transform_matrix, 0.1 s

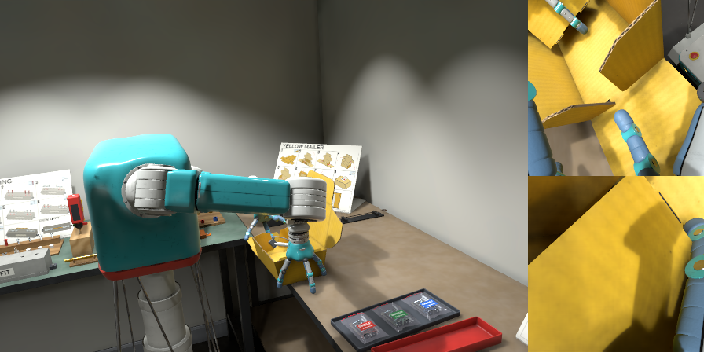R 415 -99 834, 1 0 -100, 100 5 1, 126, tips 0 -72 123, 80 0 119, 0 73 123, -73 0 123. L 409 161 874, 4 -74 -67, -100 -5 0, 126, tips 0 94 109, 99 0 106, 0 -94 110, -7 0 123. Base. Camera 27 -1158 1461, 26 93 -26, 95 -29 -8
right matrix: -0.052 0.999 0.014 0.415 0.999 0.052 0.005 -0.099 0.004 0.014 -1.000 0.834; gripper: 0.126; thumb: 0.000 -0.072 0.123; index: 0.080 0.000 0.119; middle: 0.000 0.073 0.123; ring: -0.073 0.000 0.123
left matrix: 0.037 -0.999 0.040 0.409 -0.672 -0.054 -0.738 0.161 0.739 0.001 -0.673 0.874; gripper: 0.126; thumb: 0.000 0.094 0.109; index: 0.099 0.000 0.106; middle: 0.000 -0.094 0.110; ring: -0.007 0.000 0.123
base: 0.000 0.000 0.000

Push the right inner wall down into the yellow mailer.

right matrix: -0.051 0.999 0.002 0.415 0.996 0.051 -0.072 -0.108 -0.072 -0.002 -0.997 0.817; index: 0.033 0.000 0.129
left matrix: 0.040 -0.998 0.043 0.412 -0.639 -0.059 -0.767 0.130 0.768 0.003 -0.640 0.872
